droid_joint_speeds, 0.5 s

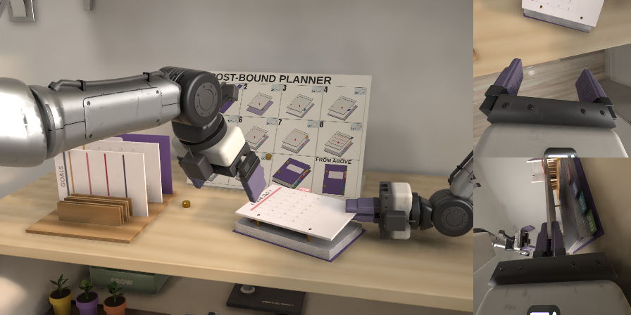R joints -10 51 -71 84 19 55 78, 140 -215 815, 47 88 -5, 7 -9 -99, 4. L joints -44 27 -50 136 -21 -57 4, 60 45 926, 34 -40 -85, -77 -64 0, 94. Torso joints 593. Base. Camera -636 216 1184, 92 -25 -29, -26 -96 -1

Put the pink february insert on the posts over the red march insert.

[-0.03, 0.01, 0.05, 0.05, 0.00, -0.12, -0.14, 1.00, 0.00, 0.00, 0.00, 0.00, 0.00, 0.00, 0.00, 0.00, 0.000, 0.000, 0.000, 0.000]
